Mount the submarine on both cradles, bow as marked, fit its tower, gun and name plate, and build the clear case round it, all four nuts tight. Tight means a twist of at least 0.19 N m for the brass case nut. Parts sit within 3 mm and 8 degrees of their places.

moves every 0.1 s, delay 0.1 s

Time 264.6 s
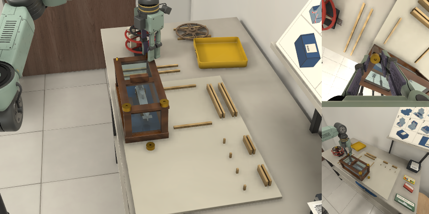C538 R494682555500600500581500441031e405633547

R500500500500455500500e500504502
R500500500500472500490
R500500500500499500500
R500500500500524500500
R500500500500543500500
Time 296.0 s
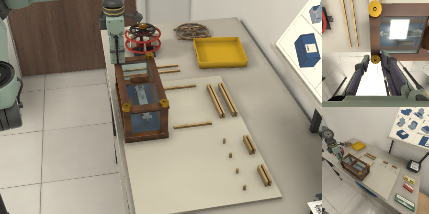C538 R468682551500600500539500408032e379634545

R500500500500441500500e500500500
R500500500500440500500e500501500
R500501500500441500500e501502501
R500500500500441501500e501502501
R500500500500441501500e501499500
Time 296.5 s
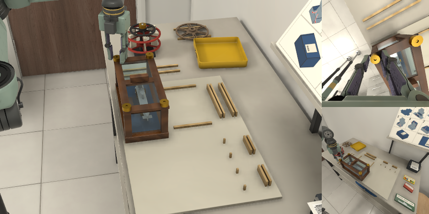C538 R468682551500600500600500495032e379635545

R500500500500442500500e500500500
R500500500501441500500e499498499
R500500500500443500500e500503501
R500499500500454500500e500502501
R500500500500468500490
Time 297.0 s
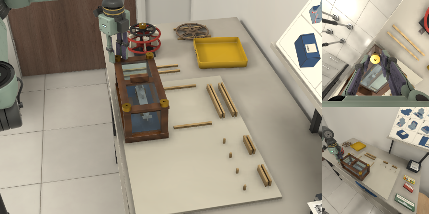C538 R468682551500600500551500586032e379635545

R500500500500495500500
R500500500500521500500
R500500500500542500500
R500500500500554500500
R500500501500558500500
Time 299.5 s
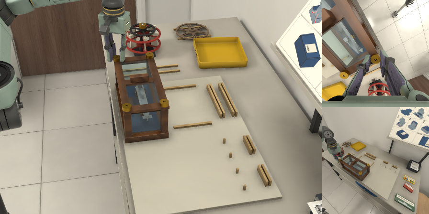C538 R468682551500600500415500553024e380641548

R500501500500557500500
R500501500499548500500
R500500500500535500500
R500500500500519500500
R500500500500506500500
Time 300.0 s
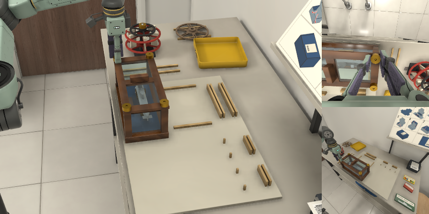C538 R468682551499600500485500599024e381647550

hold
hold
R500500500500490500507e498494498
R500500500500477500500
R500500500500461500500
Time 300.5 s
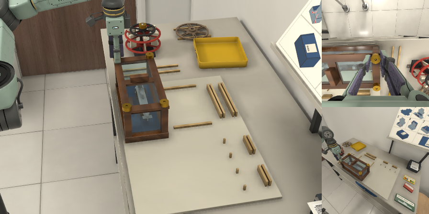C538 R468682551499600500477500597027e381645550

R500500500500448500500
R500500501500443500500
R500500500500440500500e495477491
R500500500500441500500
R500500500500440500500e498490495
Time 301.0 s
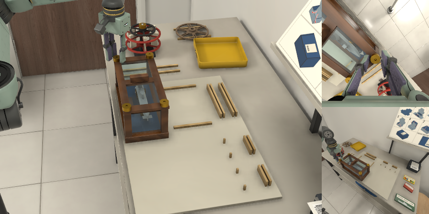C538 R468682551499600500406500533032e379635546

R500500500500441500500e499497498
R500500500500441500500e500502501
R499500500501441500500e499498499
R500500500500441500500e500500500
R500500500500440500500e501502501
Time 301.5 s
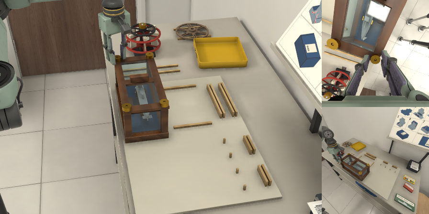C538 R468682551500600500429500430032e378634545

R500500500500441500500e501500500
R500500500500442500500e501502501
R500500500500441500500e500500500
R500500500500441500500e501500500
R500500500500441501500e500497499
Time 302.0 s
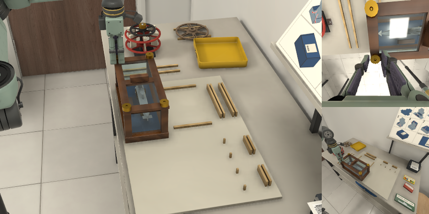C538 R468682551500600500532500405032e379634545

R500500500500440501500e501502501
R500500500501443500500
R500500500501456500500e499496498
R500500500500473500490e501508504
R500501501500500500500
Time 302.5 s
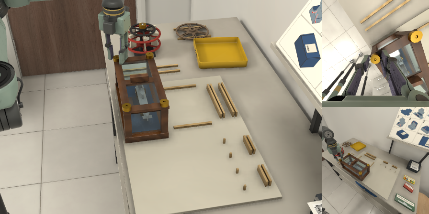C538 R468682551500600500596500473032e379634545

R500500501500524500500
R500499499500543500500
R500499499499554500500
R500499499499559500500e502510504
R500500499500559500500e501505502
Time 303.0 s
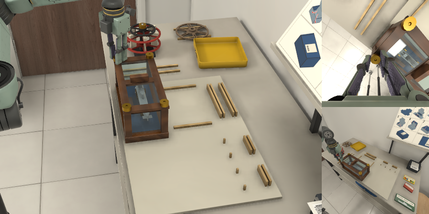C538 R468682551499600500561500421025e380641548

R500500499500559500500e499498499
R500500499499559500500e500501500
R500500500499559500500e499498499
R500500500499557500500
R500500500500548500500e500500500
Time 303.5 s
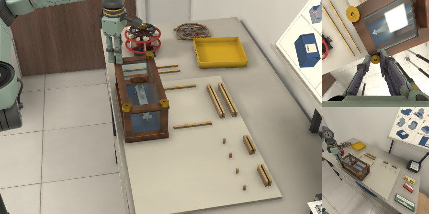C538 R468682551500600500456500410024e380642549

R500500500500537500500e499494498
R500500500500520500500
hold
hold
R500500500500501500490
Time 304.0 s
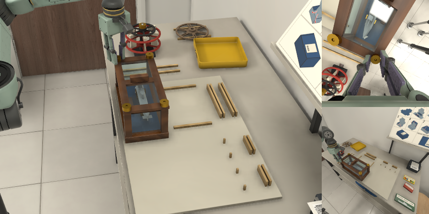C538 R468682551500600500421500439024e380641548

R500500500500503500500
R500500500500510500500
R500500500500518500500
R500500500500522500500
R500500500500522500500e500498499
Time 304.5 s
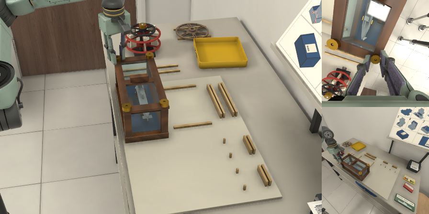C538 R468683551500600500410500456024e380644549

R500500500500513500500
hold
hold
R500500500500518500500e500497499
R500500500500536500500e499494498
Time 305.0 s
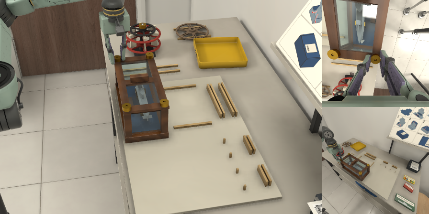C538 R468683551500600500404500473024e380642548

R500500500500542500500
R500500500500540500500
R500500500500525501500
R500500500500509500500
R500500500500502500500
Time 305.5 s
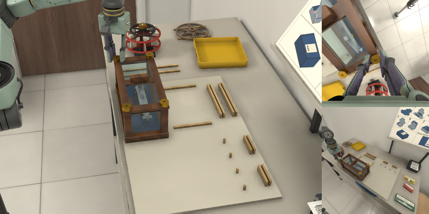C538 R468683551500600500405500533024e380644549

hold
R500500500500504500500e499494498
R500500500500524500500e498489496
R500500500500545500500e499494498
R500500501500555500500e500497499
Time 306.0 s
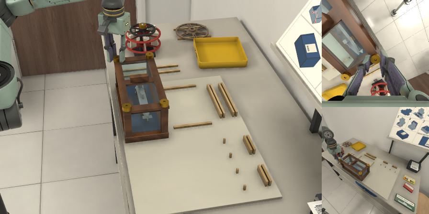C538 R468683550500600500416500555024e380642548

R501500501500553500500
R500500500500534500500
hold
hold
hold
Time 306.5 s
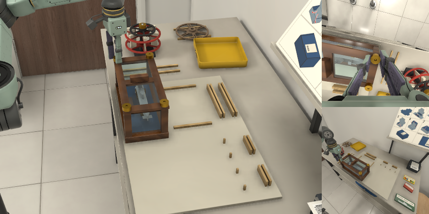C538 R468683551500600499463500593024e380644549

R500500500500500500510
hold
hold
hold
hold
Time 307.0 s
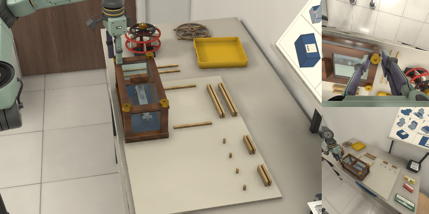C538 R468682551500600499463500593034e380644549

hold
R500492500
R500482500
R498469500
R495461500500500500526e501477492
R488462499e495480491
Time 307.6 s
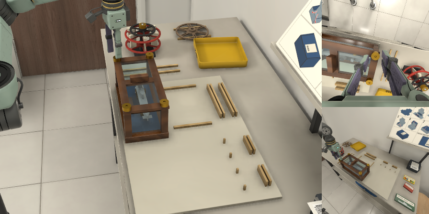C538 R467672551500600499463500593034e381637547

R482469498
R482482497
R487493496
R493499497
hold
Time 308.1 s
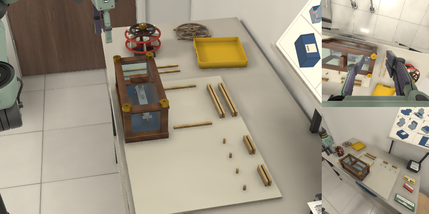C538 R459661549500600500463500593060e376634544

hold
hold
hold
hold
hold
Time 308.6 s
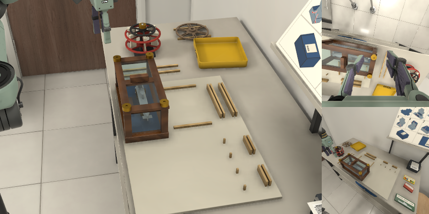C538 R459661549500600499463500593060e376634544

hold
hold
hold
hold
hold
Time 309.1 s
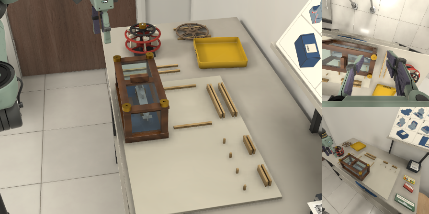C538 R459661549500600499463500593060e376634544

done
